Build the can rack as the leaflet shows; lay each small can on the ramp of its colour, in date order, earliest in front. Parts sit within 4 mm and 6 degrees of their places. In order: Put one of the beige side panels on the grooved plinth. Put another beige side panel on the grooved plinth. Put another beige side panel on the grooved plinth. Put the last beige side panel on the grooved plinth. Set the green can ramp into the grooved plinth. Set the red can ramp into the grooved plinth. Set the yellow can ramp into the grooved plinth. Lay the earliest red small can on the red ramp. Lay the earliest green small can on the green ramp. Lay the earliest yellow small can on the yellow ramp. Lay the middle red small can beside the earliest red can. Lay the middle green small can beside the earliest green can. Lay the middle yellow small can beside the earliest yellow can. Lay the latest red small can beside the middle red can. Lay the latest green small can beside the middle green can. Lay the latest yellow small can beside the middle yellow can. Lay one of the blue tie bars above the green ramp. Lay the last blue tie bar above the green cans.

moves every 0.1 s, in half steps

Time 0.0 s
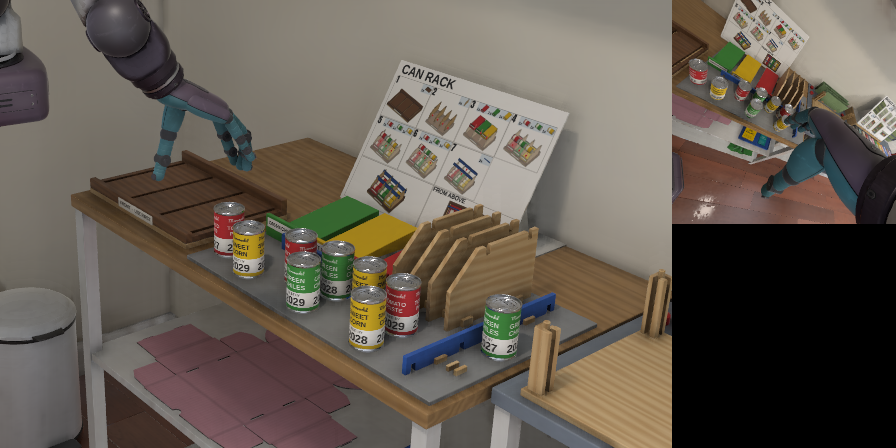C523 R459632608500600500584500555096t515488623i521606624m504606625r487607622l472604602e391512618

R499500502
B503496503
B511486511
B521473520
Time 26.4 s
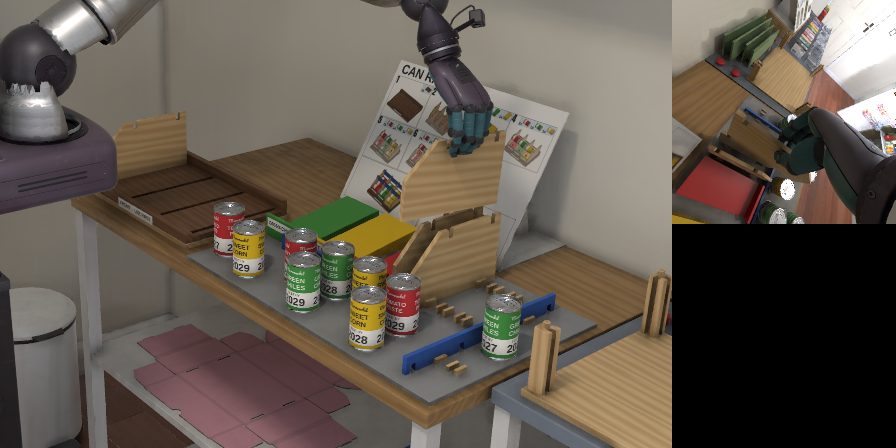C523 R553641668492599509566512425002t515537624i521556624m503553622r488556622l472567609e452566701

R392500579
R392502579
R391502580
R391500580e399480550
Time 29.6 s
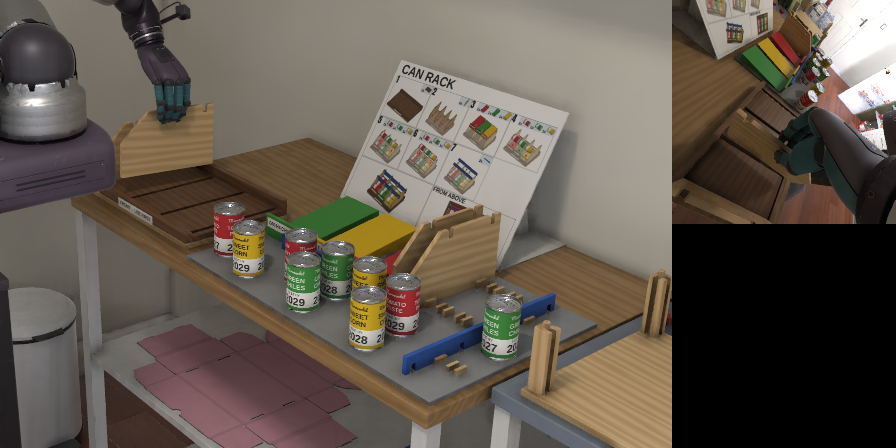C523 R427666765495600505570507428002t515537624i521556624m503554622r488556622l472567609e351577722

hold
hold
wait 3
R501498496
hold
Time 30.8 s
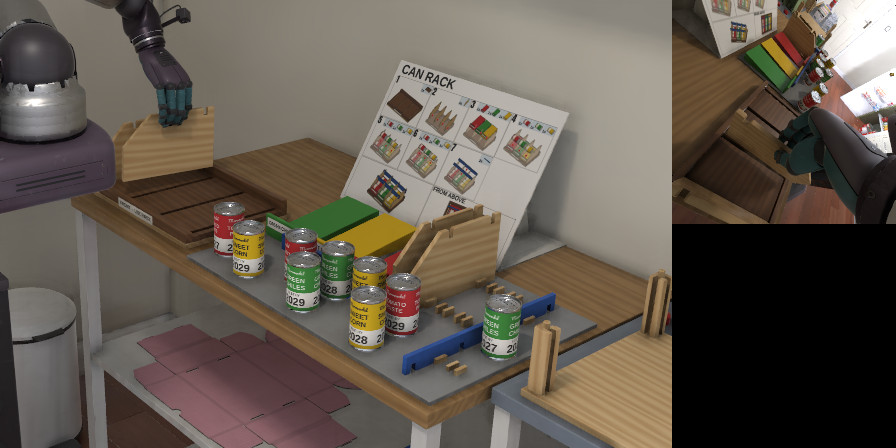C523 R428668765494600505572508431002t515537624i521556624m503554622r488556622l472567609e352577723

R506530500
R503522500
R500512497
R500502497
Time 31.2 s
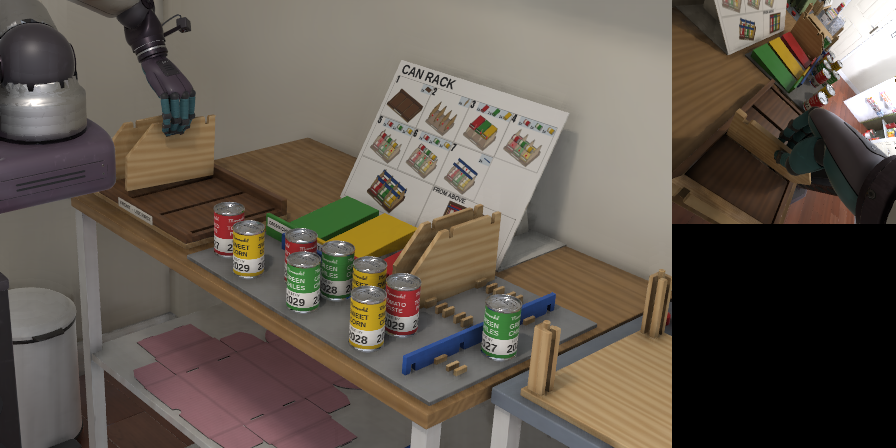C523 R429672766494600505574508434002t515537624i521556624m503554622r488556622l472567609e352579724

hold
hold
R501500498503500500500
R501504498
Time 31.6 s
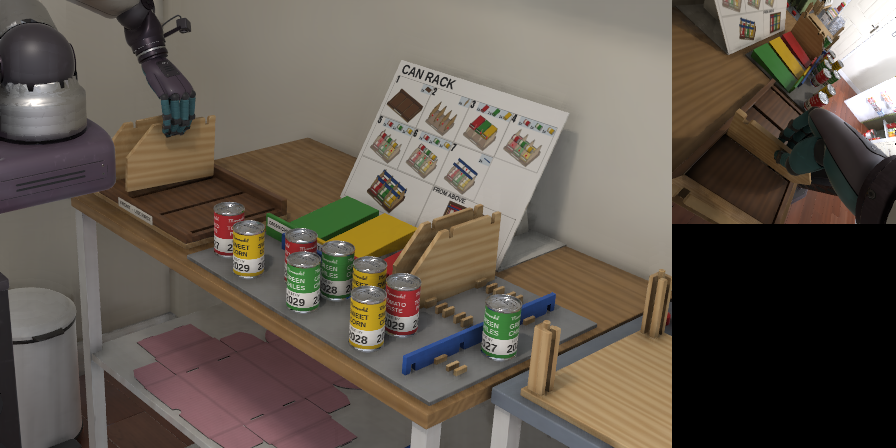C523 R429672766494600505574508434002t515537624i521556624m503554622r488556622l472567609e352579724

R501506498
R501508498
R501508498
R501510498
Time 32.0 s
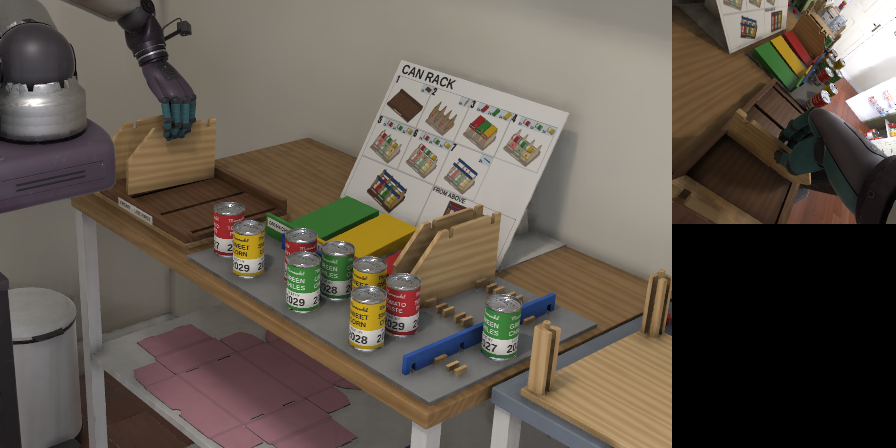C523 R429674766494600506574509434002t515537624i521556624m503554622r488556622l472567609e353580725

R500510497501502498500
R498512496503502497500
R497512495505500494500
R495512493505500494500
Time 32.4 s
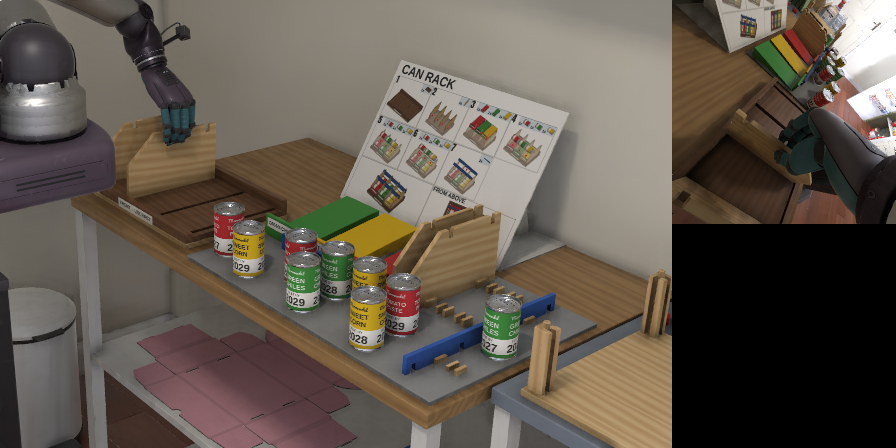C523 R429677766496600507574508434002t515537624i521556624m503553622r488556622l472567609e352581725

hold
R498502496503500497500
hold
hold
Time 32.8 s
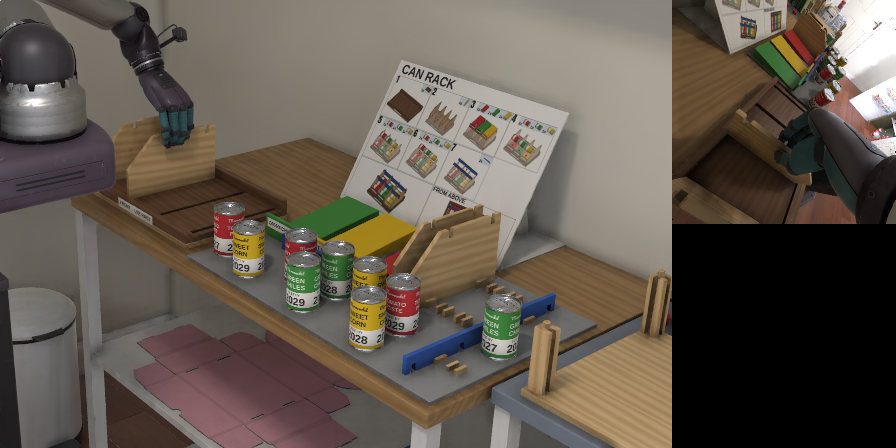C523 R428677766498600509575508434002t515537624i521556624m503553622r488556622l472567609e350582724

hold
Rt500510497i500496499m501497499
Rt501500500i500499500m500499500
R501496498t500498500i500502500m500502500r500502500l500502500
R501492498t500496500i500504500m499504500r500505500l500505500
R501476498t500497500i500505500m499505500r500505500l500503500
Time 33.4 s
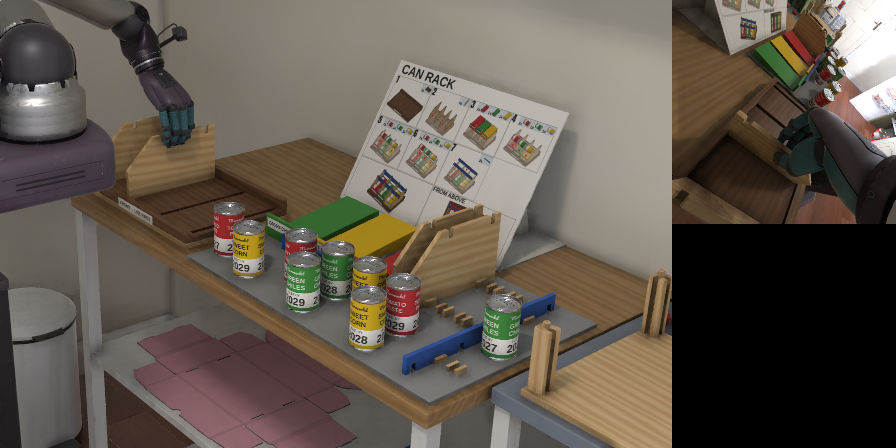C523 R429677766498600509575508434009t515534624i521559624m503557622r488559621l472570609e350582724

R501456496t500496500m500503500r500505500l500499500e496482489
R510428488m500504501r500505500l500496500e497466482
R522412477t500498500i500502501m501504502
R549414458499502502500m501504502
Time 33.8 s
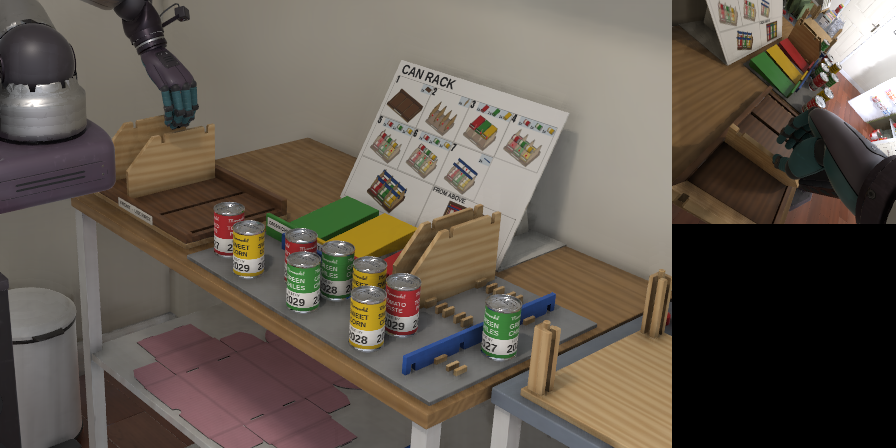C523 R431665764498600509575508434017t515530624i521563625m503562624r488565621l472567609e350576721

R574434442t500499500i500502500m501503502
R595462426500504503500i500501500
R603482420
R604494416
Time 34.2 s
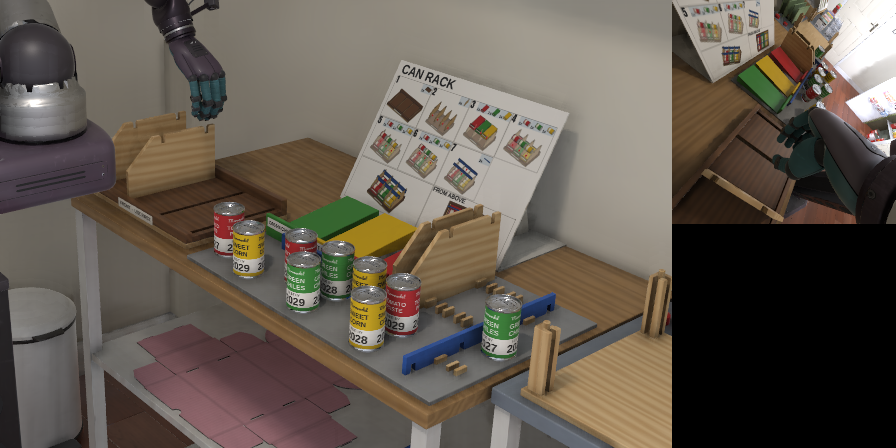C523 R447658752496600509573509433019t515530624i521564625m504564625r488565622l472567609e357568721

R604498416500502500500
R603500417500504500500e565490522
R606498417500504500500e573492523
R606498417500504500500
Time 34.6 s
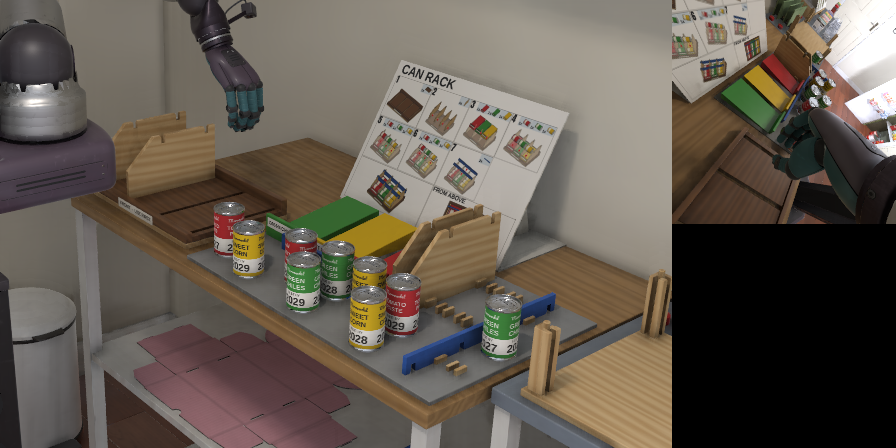C523 R465658738496599509572509431019t515530624i521564625m504564625r488565622l472567609e369565724

R604498416500504500500
R604498416
R603498417499502502500
R604498416499502502500
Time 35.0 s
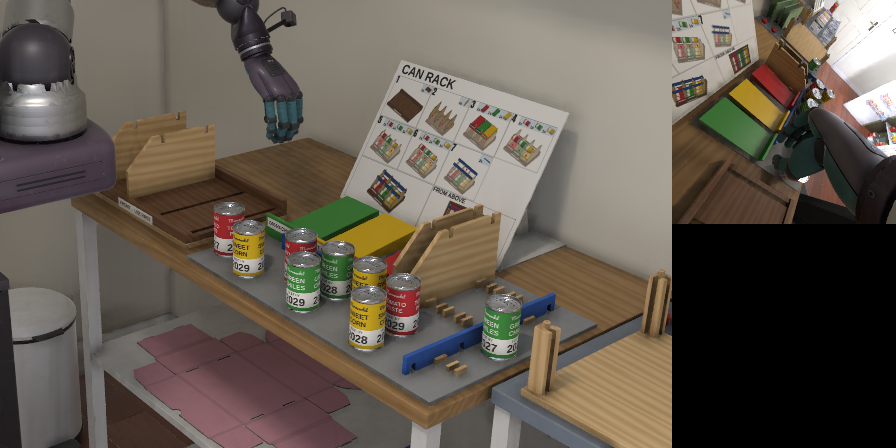C523 R483658724494599509571510430019t515530624i521564625m504564625r488565622l472567609e384563726

R606498417500504500500
R606498417500504500500
R604500416502504501500
R604498416
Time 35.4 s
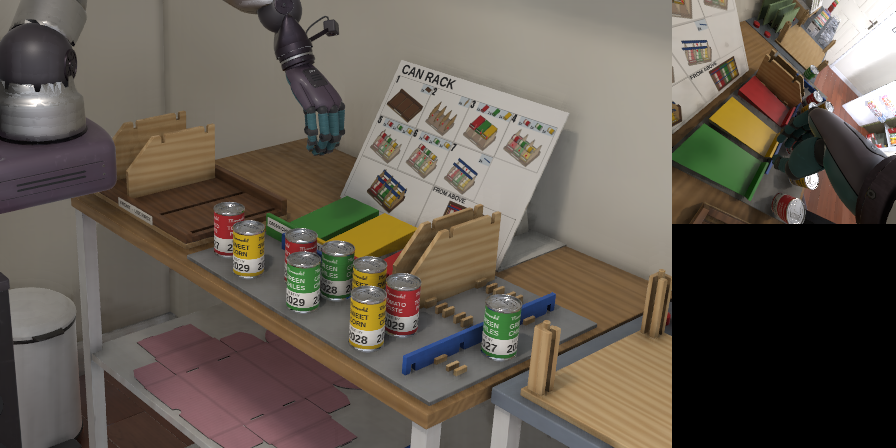C523 R502658710494599509569511429019t515530624i521564625m504564625r488565622l472567609e403562726

R604498416502502501500
R605498418500502500500e605516479
R605498418500504500500
R604498416500504500500
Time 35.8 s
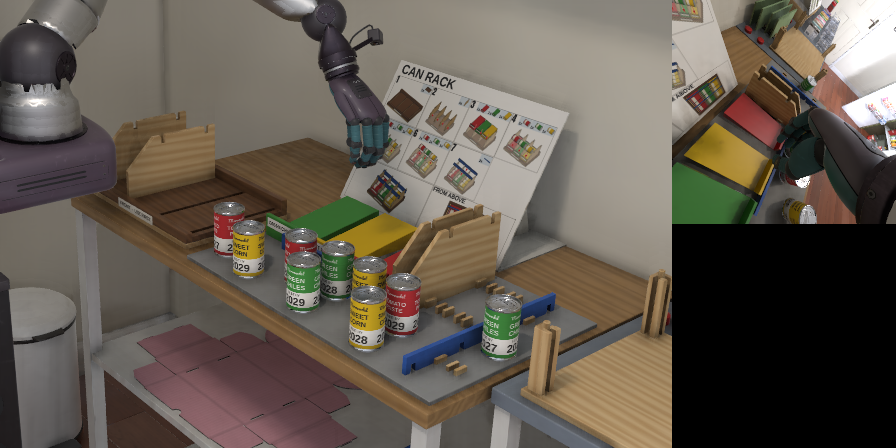C523 R520658696493599509568511427019t515530624i521564625m504564625r488565622l472567609e422564722

R604498416500504500500
R604498416
R604500416500502500500
R603502417500502500500
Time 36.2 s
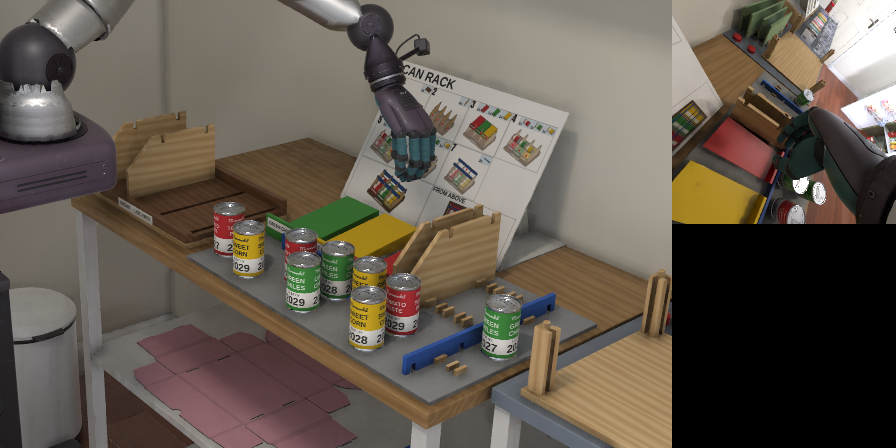C523 R538658682492599509567512426019t515530624i521564625m504564625r488565622l472567609e440567714

R602506419500504500500
R594522425
R581540433
R561546450
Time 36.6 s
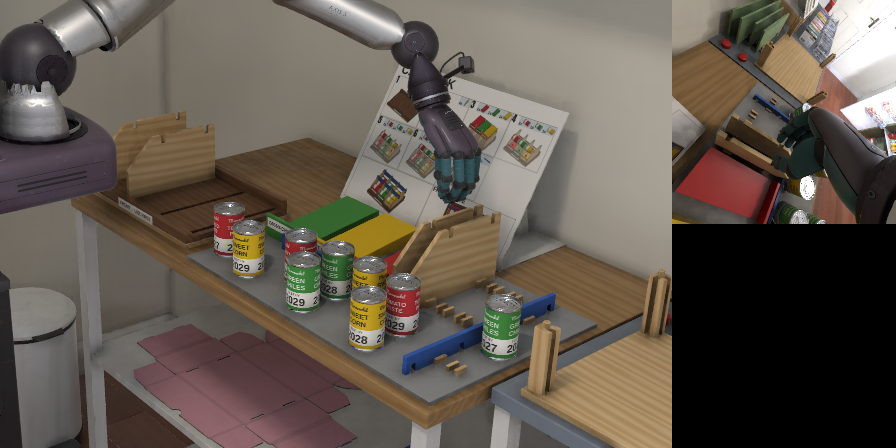C523 R554663669492599509565512425019t515530624i521564625m504564625r488565622l472567609e456575704

R542540467
R521524481
hold
R500502497500500500500
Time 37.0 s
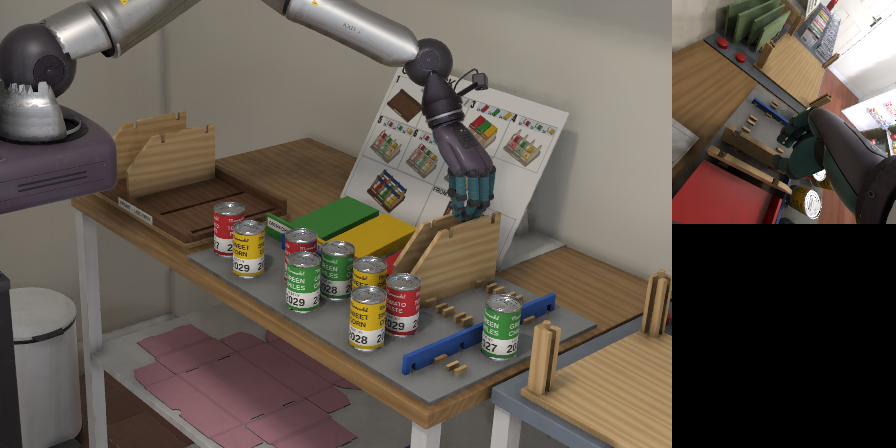C523 R558667666492599509565512425019t515530624i521564625m504564625r488565622l472567609e461581700

hold
hold
R497512500
R497526500
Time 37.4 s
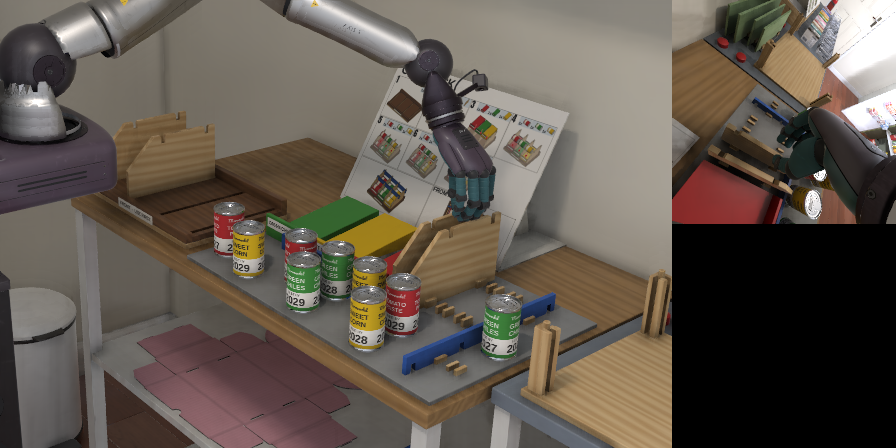C523 R558668666492599509566512425019t515530624i521564625m504564625r488565622l472567609e462581700

R497542500
R500548500e510536506
R498548499
R498540499
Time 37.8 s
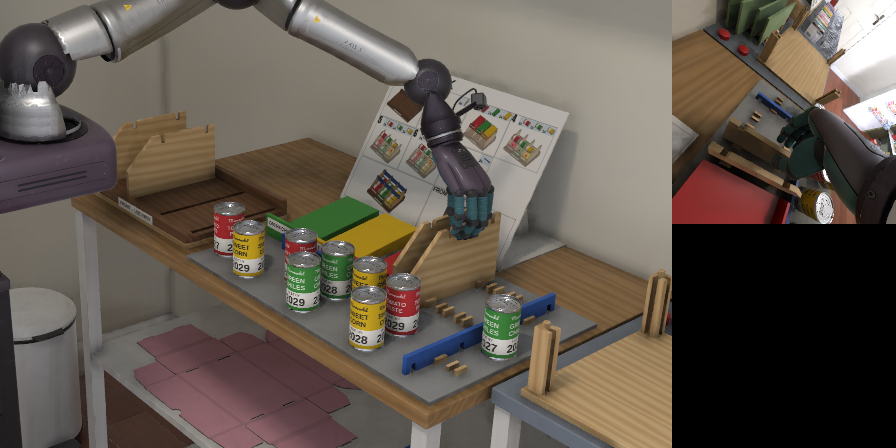C523 R558677666492599509566512425019t515530624i521564625m504564625r488565622l472567609e463586700

R497524500
hold
hold
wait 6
Rt501509500i500494499m500493498r499496501
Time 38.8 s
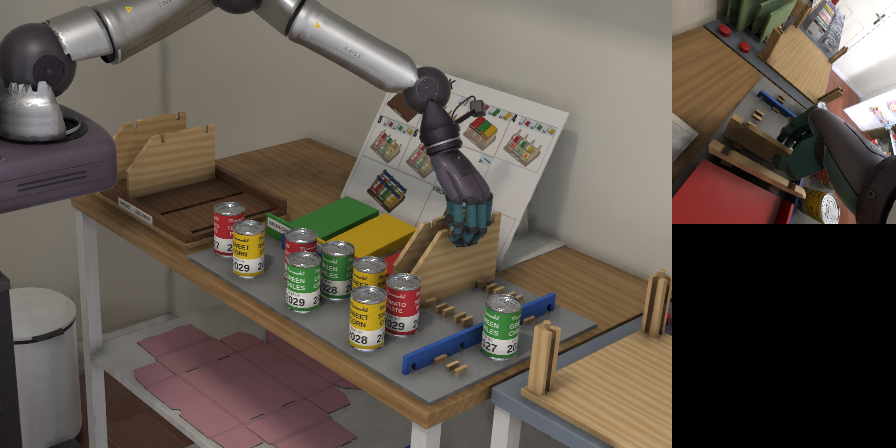C523 R558679666492599509565512425019t515530624i521564625m504564625r488565622l472567609e464588701

hold
Rt501509500i500494499m501493498r499496501
Rt501507499i500494499m501493498r500494499
Rt501511497i500494498m501493497r501495499
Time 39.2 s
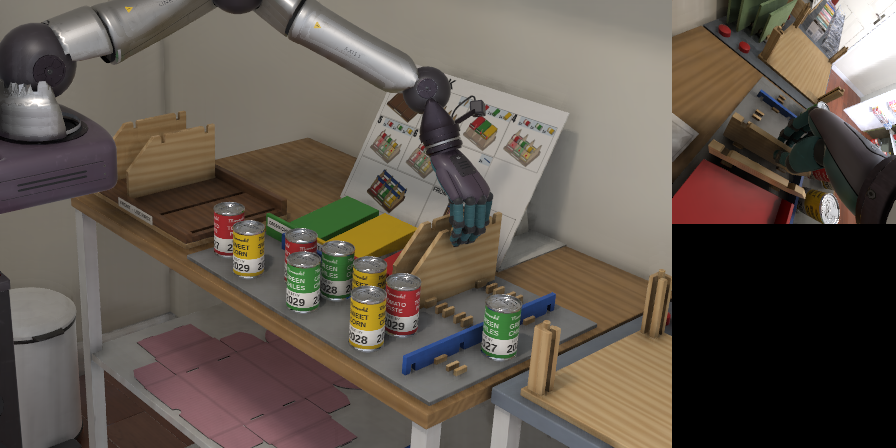C523 R558679666492599509566512425005t516537625i521558624m504557624r487560622l472567609e464588701

R497500500t501516495i500493498m500492497
Rt501517495m500492496
Rt500517494i499494498
Rt500518494r500498499
Rt499518494r500497499
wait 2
